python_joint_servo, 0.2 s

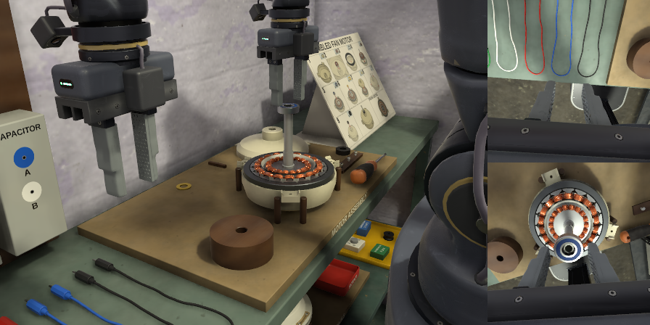R joints -13 24 9 100 -25 66 48, 437 -121 223, 1 0 -100, -25 -97 0, 48. L joints -8 9 -15 106 -20 64 2, 394 298 230, 0 0 -100, 0 -100 0, 34. Torso joints 541. Base. Camera 60 577 405, 53 -77 -37, -83 -56 -3
right.servo_j([-0.227, 0.422, 0.158, 1.737, -0.436, 1.152, 0.844])
right.gripper.move(0.048)
left.servo_j([-0.147, 0.154, -0.259, 1.854, -0.344, 1.125, 0.038])
left.gripper.move(0.034)
torso.move(0.541)
base.move(0.000, 0.000, 0.000)

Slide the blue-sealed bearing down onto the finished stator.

right.servo_j([-0.222, 0.421, 0.160, 1.737, -0.430, 1.151, 0.838])
